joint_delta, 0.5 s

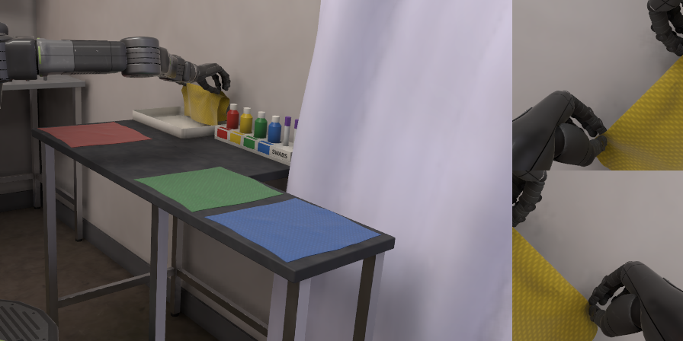R joints 101 21 -105 68 11 -37 86, 794 -88 134, 67 0 -75, 73 21 65, 2, tips 15 44 122, 21 57 125, 5 66 124, -12 58 121, -27 60 110. L joints 86 23 -77 69 8 -40 62, 792 96 133, 67 0 -74, -73 21 -65, 1, tips 15 -43 123, 21 -56 126, 4 -63 124, -12 -54 122, -28 -56 110. Torso joints 193. Base. Camera -402 -1633 445, 64 71 -28, 76 -65 7

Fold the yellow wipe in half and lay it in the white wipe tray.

R489528501570510460496498t501506498i500493498m500500500r500500500l500500500 L475529500572503455501499t501492497i499510496m500500500l500500500 B500500500
